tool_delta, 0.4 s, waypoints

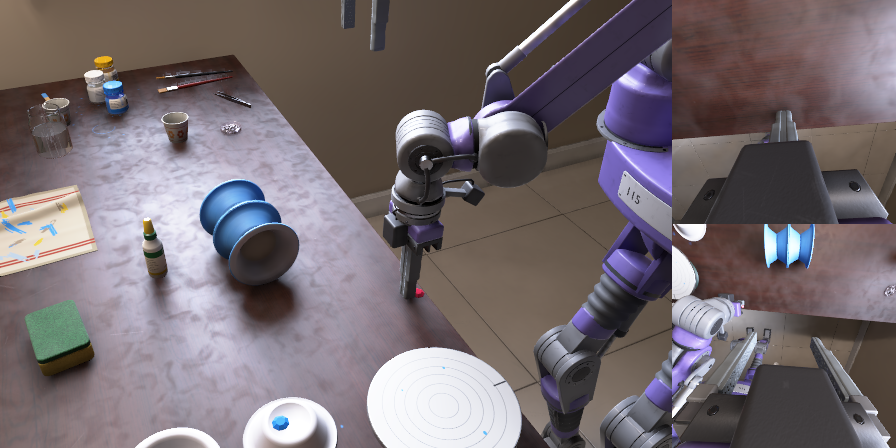R 38 291 817, 0 100 0, -41 0 91, 80. L 111 617 659, 0 100 0, -40 0 91, 0. Camera 630, 1 60 80, 100 -1 0

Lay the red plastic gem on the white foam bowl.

R500500500500500500500 L494500500500500500500
